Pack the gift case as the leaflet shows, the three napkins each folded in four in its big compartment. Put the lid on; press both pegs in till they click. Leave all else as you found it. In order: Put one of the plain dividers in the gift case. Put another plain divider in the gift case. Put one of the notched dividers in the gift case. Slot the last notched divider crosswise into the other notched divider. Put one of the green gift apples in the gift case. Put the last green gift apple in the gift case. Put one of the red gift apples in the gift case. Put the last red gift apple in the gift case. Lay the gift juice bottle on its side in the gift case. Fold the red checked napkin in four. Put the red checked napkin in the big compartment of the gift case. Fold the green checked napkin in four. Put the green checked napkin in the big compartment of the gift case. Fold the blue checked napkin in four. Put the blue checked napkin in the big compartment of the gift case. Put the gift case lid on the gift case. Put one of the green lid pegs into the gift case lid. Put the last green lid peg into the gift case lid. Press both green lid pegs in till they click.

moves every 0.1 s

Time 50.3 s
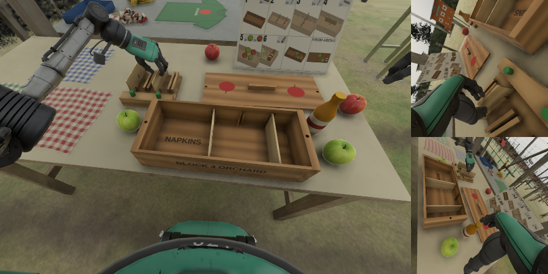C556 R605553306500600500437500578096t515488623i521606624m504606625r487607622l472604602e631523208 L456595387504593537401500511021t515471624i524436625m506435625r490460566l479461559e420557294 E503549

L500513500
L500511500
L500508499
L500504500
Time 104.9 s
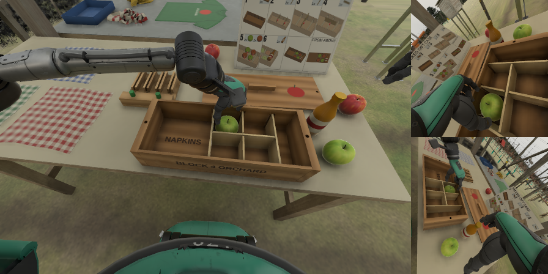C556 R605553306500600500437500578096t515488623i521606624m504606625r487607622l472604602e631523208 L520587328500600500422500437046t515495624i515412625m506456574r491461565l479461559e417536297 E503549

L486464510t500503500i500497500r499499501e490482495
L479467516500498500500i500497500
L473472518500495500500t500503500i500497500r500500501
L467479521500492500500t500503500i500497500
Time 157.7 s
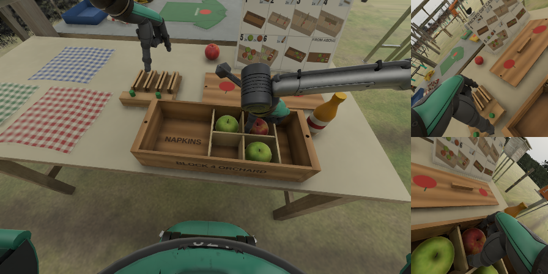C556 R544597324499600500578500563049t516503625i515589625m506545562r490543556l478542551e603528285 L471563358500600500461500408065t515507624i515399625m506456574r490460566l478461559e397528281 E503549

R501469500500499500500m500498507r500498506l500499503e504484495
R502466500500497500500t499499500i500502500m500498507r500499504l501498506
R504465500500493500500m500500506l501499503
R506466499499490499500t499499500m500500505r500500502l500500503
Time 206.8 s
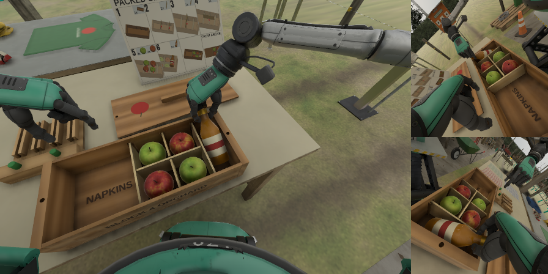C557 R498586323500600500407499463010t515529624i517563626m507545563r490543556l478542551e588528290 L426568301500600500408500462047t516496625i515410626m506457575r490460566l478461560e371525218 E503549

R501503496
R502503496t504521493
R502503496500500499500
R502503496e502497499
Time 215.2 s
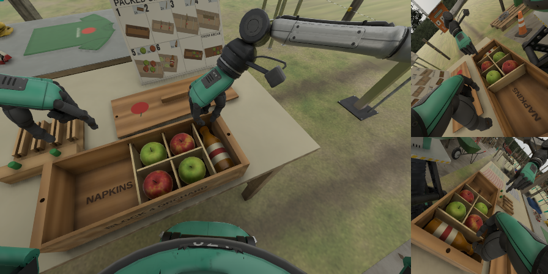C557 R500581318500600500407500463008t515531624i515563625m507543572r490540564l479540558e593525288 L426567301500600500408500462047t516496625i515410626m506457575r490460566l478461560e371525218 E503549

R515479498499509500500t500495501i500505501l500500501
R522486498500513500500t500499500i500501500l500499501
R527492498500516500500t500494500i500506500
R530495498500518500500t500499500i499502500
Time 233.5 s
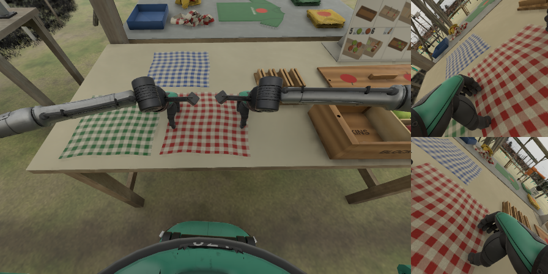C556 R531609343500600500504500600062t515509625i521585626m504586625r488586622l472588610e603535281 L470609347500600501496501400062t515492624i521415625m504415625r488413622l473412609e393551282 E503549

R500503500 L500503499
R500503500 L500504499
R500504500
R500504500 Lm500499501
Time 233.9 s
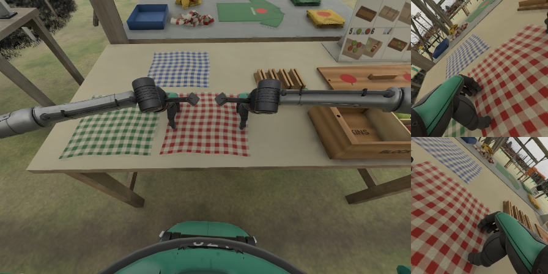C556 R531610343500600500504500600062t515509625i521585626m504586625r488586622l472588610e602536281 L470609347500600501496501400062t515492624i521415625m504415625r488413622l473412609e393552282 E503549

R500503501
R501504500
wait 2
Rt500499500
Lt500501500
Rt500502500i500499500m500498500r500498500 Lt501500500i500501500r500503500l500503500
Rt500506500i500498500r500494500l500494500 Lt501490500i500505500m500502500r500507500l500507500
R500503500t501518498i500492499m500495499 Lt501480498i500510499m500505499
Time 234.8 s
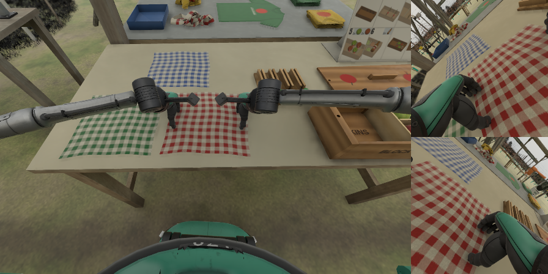C556 R531610344500600500504500600061t515509624i521584626m504585625r488584622l472586610e602536281 L470609347500600501496501400060t515491624i521416625m504415625r488417622l473416609e393552282 E503549

Rt502529496i500487499m500492499 L499503500t502470495i500515499m500509499r500504500
Rt502530494i500485498m500490499r500495500l500496499 Lt502473494i500515498m500511499r500505500l500504500
R501503501i500488498m500490499r500492500l500492499 Lt501486497m500510500r500509500l500508500
Rt499482503i500505501m500500501r500498500l500499500 L500503499t500500501i500506500m500507500r500510500l500510500
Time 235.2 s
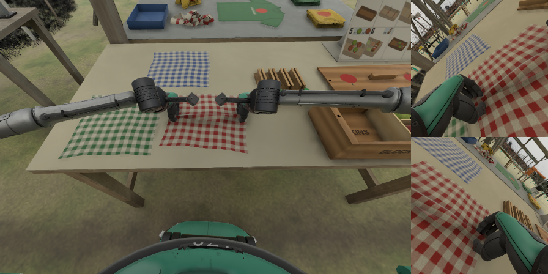C556 R531611344500600500504500600016t517540619i521568624m504574624r488577622l472578609e602536281 L470609347500600501496501400015t517460619i521433623m504427624r488425622l472423609e393552282 E503549

Rt498474505i501513502m500506502r500503500l500504500 Lt499506503i500502501m500505501r500509500l500509500
R500500500i501515502m500509502 L500499500500500500500m500504501r500507500l500507500
Rt499488501i501510500m500507501 Lt499502501i500502500r500505500l500505500
Rt500492501i500501500 Lt500499500i500503500m500503500r500504500l500504500
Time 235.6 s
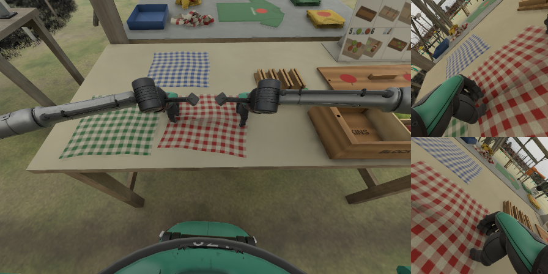C556 R531610344500600500504500600049t515517624i521583626m504579625r488579622l472581609e602536281 L470609347500600501496501400016t516466622i521436624m504432625r488435622l472433609e393552282 E503549

Ri500497500 Lt500498500m500503500r500503500l500503500
Rt500494501 Lt500497500i500502500m500503500r500503500l500503500
Rt500495500 Lt500499500
Lt499501500r500502500l500502500
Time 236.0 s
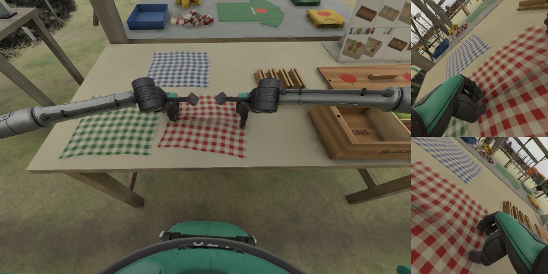C556 R531610344500600500504500600053t515513625i521580626m504581626r488579622l472581609e602536281 L470609347500600501496501400011t516464622i521439624m504436624r488439622l472437609e393552282 E503549

L500501500t499500500i500501500m500501500r500502500l500502500
Rt501498500m499500500 Lt501490497i500506498m500504499
L500502500t502478491i500512496m500507498
R500503499 L500503500t503475488i499514495m500508497r500501500l500501500
Rm500499500 Li499512496m500506498r500502500l500502500
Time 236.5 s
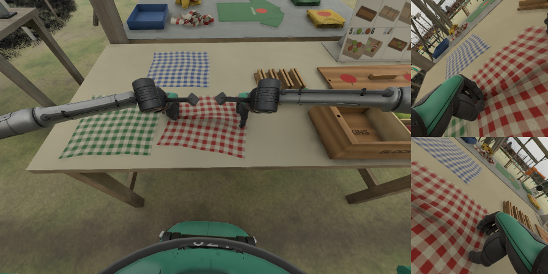C556 R531610344500600500504500600053t515513624i521580626m504581625r488579622l472581609e602536281 L470609347500600501496501400000t516456620i521442623m504441623r488441622l472439609e393552282 E503549

Rt501499500 Lm500506498
L500503500t503480490i500514495r500502500l500502500
Lt503479490i500515495m500506498r500502500l500502500
R500504499t501500500 Lr500502500
Rm500499500 Lt502478489i499516494m501507498r500502500l501502500
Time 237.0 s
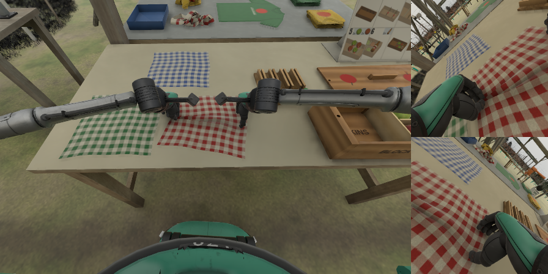C556 R531610344500600500504500600052t515513624i521580626m504580625r488579622l472581609e602536281 L470609347500600502496502400000t517456621i521442624m504443623r488444622l472442609e393552282 E503549

L500503500t502477488r500502500
R500503500 Ll500502500
Rt501501501i499499500 Li499517494m500506498r500502500
hold
Rm501499501 L500503500l500501500
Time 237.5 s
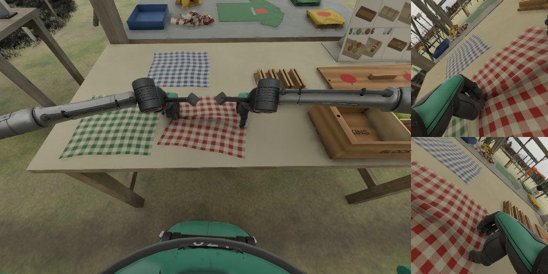C556 R531610344500600500504500600051t515513625i521579626m504579625r488579622l472581609e602536281 L470609347500600502496502400000t517455621i523443625m504446623r488447622l472444609e393552282 E503549

Lt502476488i497518493m500506498r500501500
Rt501501500 L500503500i497518493l500501500
Rm500500499 Lt503475488r500501500l500502500
L499503500t504475487i500519492r500501500
R500503499 Li500520492m501506497r500502500
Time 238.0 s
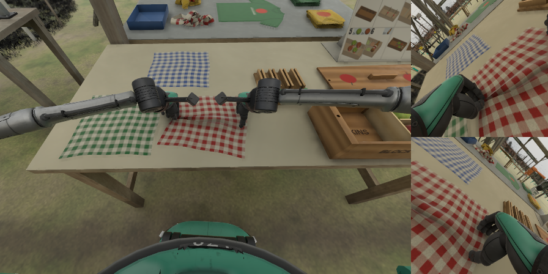C556 R531610344500600500504500600051t515514625i521579626m504579625r488579622l472581609e602536281 L470609347500600502496502400000t516455622i520442625m503447624r488448622l472446609e393552282 E503549

Rt501502499 L499503500t504475486l501501500
hold
Li492515493m501507497l500501500
R500503500 Li491514494r500501500
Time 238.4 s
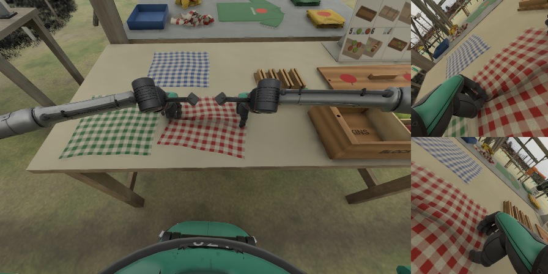C556 R531610344500600500504500600050t515515624i520579626m504579625r488579622l472581609e602536281 L470609347500600501496501400000t516451620i527446625m504447624r488449622l473447609e393552282 E503549

Ri501500500 Lt503478488i492515493
Li495517492
Rt501501501 Li497518492
hold
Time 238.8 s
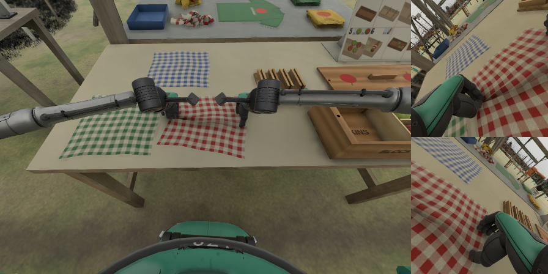C556 R531610344500600500504500600049t515515624i522579626m504579625r488579622l472581609e602536281 L470609347500600501496501400000t511451620i519444625m503444625r488450622l472448609e393552282 E503549

Li501519492
L499504500
Lt508478488l500501500
L499503500
hold
Lm502510496
hold
Li501520491
Lm501510495
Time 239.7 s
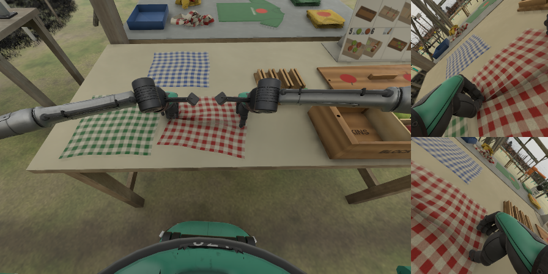C556 R531610344500600500504500600049t515515625i522579626m504579625r488579622l472581609e602536281 L470609347500600502496502400000t512451620i520445625m504444625r488450622l472449609e393552282 E503549

hold
Li496518492r500501500
Rt501500500
hold
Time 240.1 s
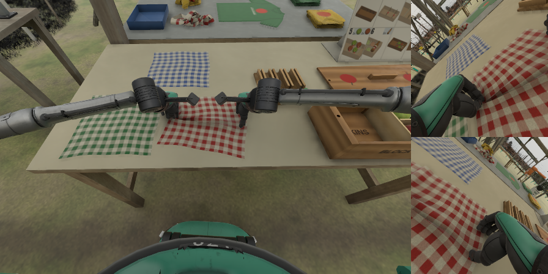C556 R531610344500600500504500600049t515515625i521579626m504579625r488579622l472581609e602536281 L470609347500600501496501400000t511450620i517445625m503443626r488451622l472449609e393552282 E503549

R500503500 Li502519491
hold
L499503500
Rt500499500 Li495516493
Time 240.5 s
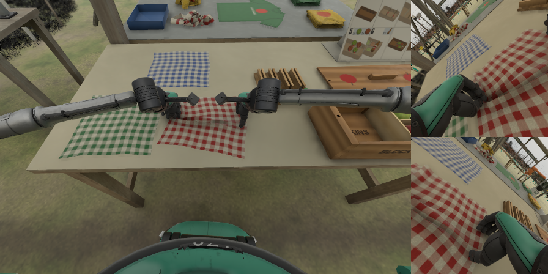C556 R531610344500600500504500600050t515514624i521579626m504579625r488579622l472581609e602536281 L470609347500600501496501400000t513450620i526449624m504444625r488451622l472449609e393552282 E503549

hold
Li492512494
hold
Li494513493m501513494
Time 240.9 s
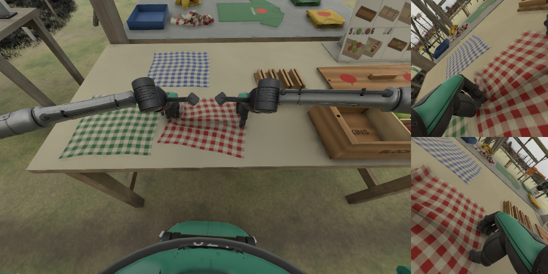C556 R531610344500600500504500600050t515514624i522579626m504579625r488579622l472581609e602536281 L470609347500600502496502400000t510449619i521448625m504442626r488451622l472449609e393552282 E503549

Li499516492
L499504500
R500504500t499500500
L499503500
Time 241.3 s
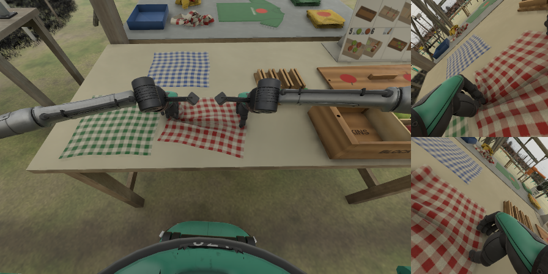C556 R531610344500600500504500600050t515514624i522579626m504579625r488579622l472581609e602536281 L470608347500600502496502400000t511448619i521452623m505440627r488451622l472449609e393552282 E503549

R501503499 Li499512494
hold
L500503500
hold
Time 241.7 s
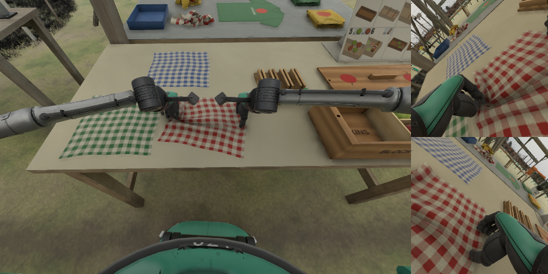C556 R531610344500600500504500600049t515515624i522579626m504579625r488579622l472581609e602536281 L470608347500600501496501400000t512448619i521455622m505440627r488451622l472449609e393552282 E503549

Ri499501499
hold
Ri499500500 Li499507496
Rt500498500i500502500m500502500r500502500l500502500
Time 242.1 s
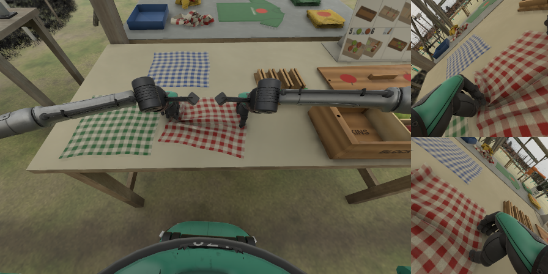C556 R531610344500600500504500600050t515515624i520580625m504579625r488579622l472581609e602536281 L470608347500600501496501400000t512448619i522458621m505440627r488451622l472449609e393552282 E503549

R499502500t500495500i500504500m500505500r500505500l501504500
R498502500499500500500t500494500l500504500 Li497504498
R498501500498500500500t499494500 Li497503498
R499501500t500495501m500501501 Li497504498
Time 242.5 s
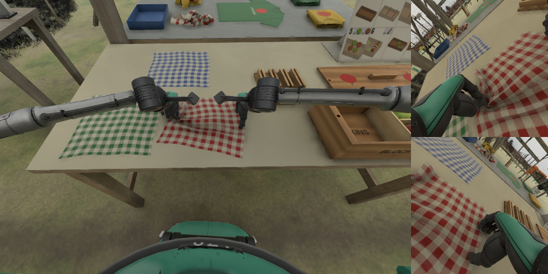C556 R530610344500600498504502600060t515509624i520583625m504583625r488584622l472586609e602536282 L470608347500600501496501400000t512448619i521457621m505440627r488451622l472449609e393552282 E503549

R499502500t500498501i501500501 Li499506497
Rt500502500
R500503500t500500499i500499500r500499500
Rt501511499i500493499m500497500r500494500l500494500 Lt505484490i498502498
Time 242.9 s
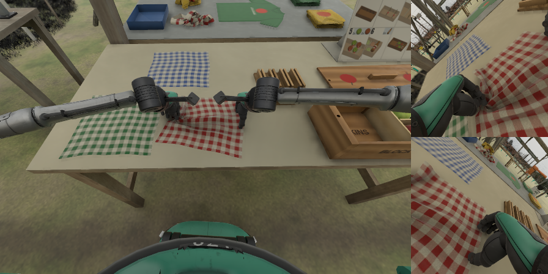C556 R530610344500600499504501600059t515509624i521583625m504582625r488583622l472586609e602536282 L470609347500600501496501400000t514444618i523459620m505442627r488451622l472449609e393552282 E503549

Rt501523497i500486498m500493499r500492500l500492500
Rt501522497i500487499m500492499r500492500l500492500 Li497504498
R500503499t500511499m500492500r500492500l500493500
Rt500500501i500496500m500494500r500491500l500492500 Li499506497
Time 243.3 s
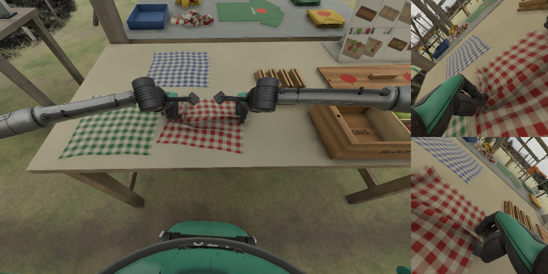C556 R530611344500600499504501600026t516530622i521570624m504573624r488573622l472575609e602536282 L470609347500600501496501400000t512445618i519457621m504442626r488451622l472449609e393552282 E503549

Rt499485502i500509501m500505501r500505499l500505500 Li500507496
Rt499496501i500501501m500499501r500497499l501498500
R499502499t499500501i500498501m500497501r500494500l501495500 Li499505497
Rt500503501i500497501m500496501r500495500l500496500
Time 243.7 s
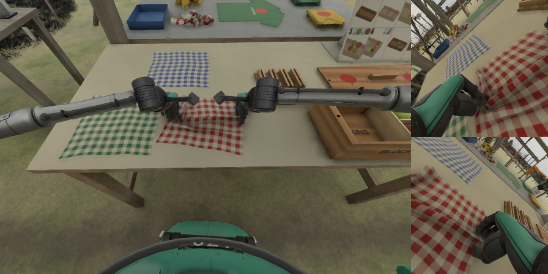C556 R530610344500600499504501600031t515525624i521570625m504571625r488568622l473571609e602536282 L470609347500600501496501400000t513444618i521458620m504442626r488451622l472449609e393552282 E503549

Rt500503500i500496500m500496500r500495500l500495500
R499502499t500504500i500495500m500495500r500495500l500495500
Rt500504500i500495500m500495500l500495500 Lt506485491
Rt500504500i500495500m500495500r500495500l500495500
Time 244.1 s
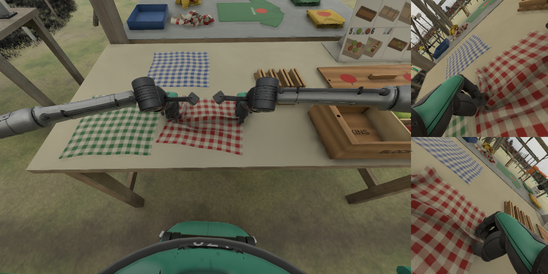C556 R530610344500600499504501600022t515528624i521566625m504565625r488563622l472566609e601536282 L470609347500600501496501400000t513444618i521458620m504442626r488451622l472449609e393552282 E503549

Rt500504500i500495500m500495500r500495500l500494500
Rt500504500i500495500m500495500r500495500l500494500
Rt500504500i500495500m500495500r500495500l500494500
Rt500504500i500495500m500495500r500495500l500494500
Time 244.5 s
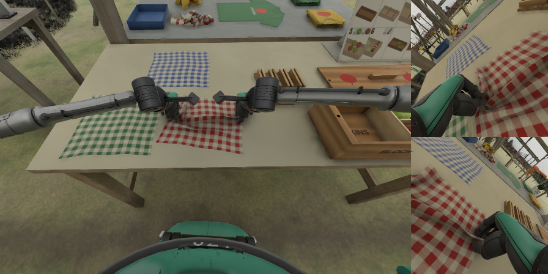C556 R530610344500600498504502600012t515533624i521560626m504559625r488556622l472558610e601536282 L470609347500600501496501400000t513444618i521458620m504442626r488451622l472449609e393552282 E503549

Rt500505500i500494500m500495500r500495500l500494500
Rt500505500i500494500m500495500r500495500l501494500
Rt500505500i500494500m500495500r500494500l501494500
Rt500505500i500494500m500495500r500495500
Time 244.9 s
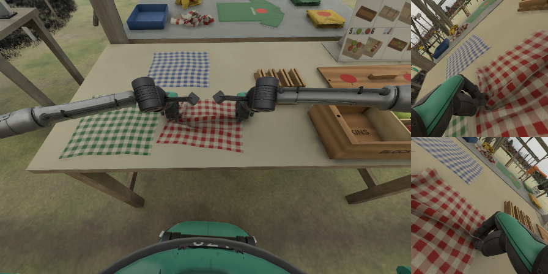C556 R530610344500600498504502600001t515537625i521554626m504553626r488549622l472550610e601536282 L470609347500600501496501400000t513444618i521458620m504442626r488451622l472449609e393552282 E503549

Rt500506500i500493499m500494500
Rm500494499
Rt501509497i500493497m500497498
Rt502518494i499488496m500495497
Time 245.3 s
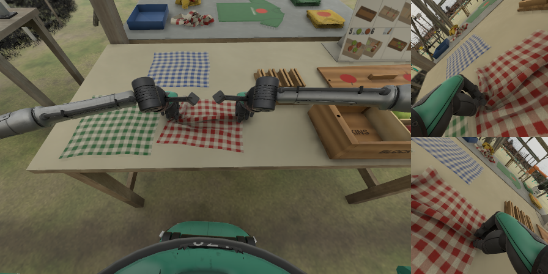C556 R530610344500600498504502600000t514538625i522552626m504551626r488547622l473549610e601536282 L470609347500600501496501400000t513444618i521458620m504442626r488451622l472449609e393552282 E503549

Rt503525490i498485494m500493496
Rt503526490i497484494
hold
Rt505525490
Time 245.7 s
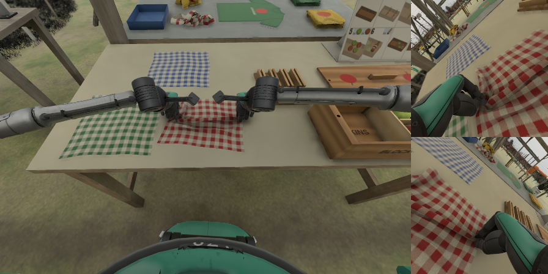C556 R530610344500600498504502600000t511539625i517552626m503551626r488547622l473549610e601536282 L470609347500600501496501400000t513444618i521458620m504442626r488451622l472449609e393552282 E503549

hold
hold
hold
hold
R501501500
R501502500
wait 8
R501500500 L500500500
R501498500 L500498500
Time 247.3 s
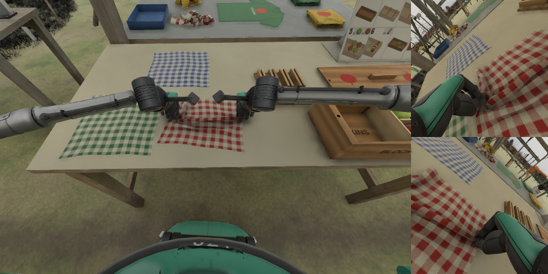C556 R530610344500600498504502600000t511539625i517552626m503551626r488547622l473549610e601536282 L470608347500600501496501400000t513444618i521458620m504442626r488451622l472449609e393552282 E503549

R501496500 L500496500
R500493500501500500500 L500493500
R500491500 L500491500499500500500
R500490500501499500500 L500490500
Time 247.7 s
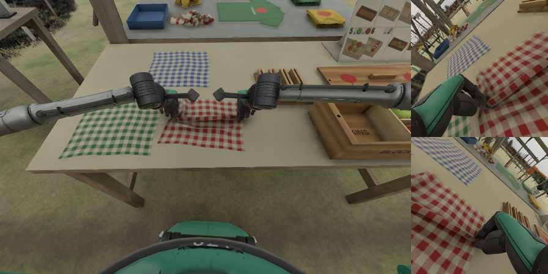C556 R530607344500600499504501600000t511539625i517552626m503551626r488547622l473549610e602535281 L470606347500600500496500400000t513444618i521458620m504442627r488451622l472449609e393551282 E503549

R500491500 L500491501
R500491500 L500491501
R500491500 L499491500
R500492500501500500500 L500492500
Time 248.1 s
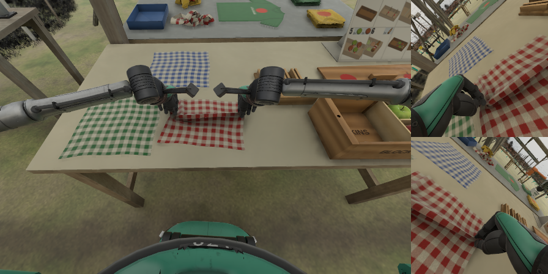C556 R530604344500600499504501600000t511539625i517552626m503551626r488547622l473549610e603534281 L470602347500600500496500400000t513444618i521458620m504442627r488451622l472449609e393550282 E503549

R500493499 L500493500
R500495499 L501495500
R500497500 L500496500
L500498500499500500500
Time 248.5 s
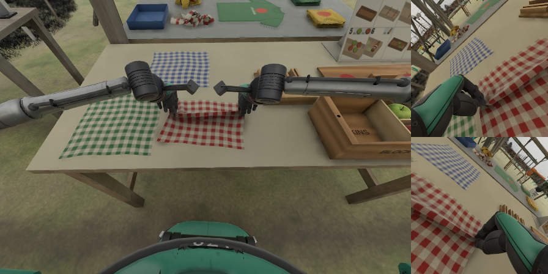C556 R530602344500600500503500600000t511539625i517552626m503551626r488547622l473549610e603533280 L470600347500600500496500400000t513444618i521458620m504442627r488451622l472449609e393549282 E503549

R500499500
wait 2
L500500499
R500499500 L500499500
R500497501 L500498500
